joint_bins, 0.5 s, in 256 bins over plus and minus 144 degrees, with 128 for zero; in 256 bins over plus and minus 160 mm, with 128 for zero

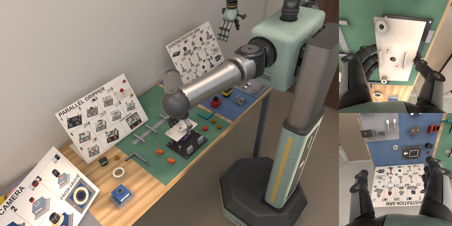R joints 138 37 -123 121 -70 31 79, 446 -187 343, 0 0 -100, 0 100 0, 126, tips 0 -75 145, 23 74 147, 0 74 147, -23 74 147. L joints 85 83 -106 130 -75 -14 135, 327 385 97, -1 1 -100, -100 0 1, 79, tips 0 50 145, 23 -46 147, 0 -46 146, -23 -46 147. Torso joints 769. Base. Camera -382 1071 1098, 56 -49 -67, -72 -69 -9

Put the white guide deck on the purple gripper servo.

128 128 128 128 128 128 128 255 128 128 128 128 128 128 128 128 128 128 128 128 128 128 128 129 128 127 129 128 128 127 128 128 128 128 128 128 128 128 128 128 128 128 128 128
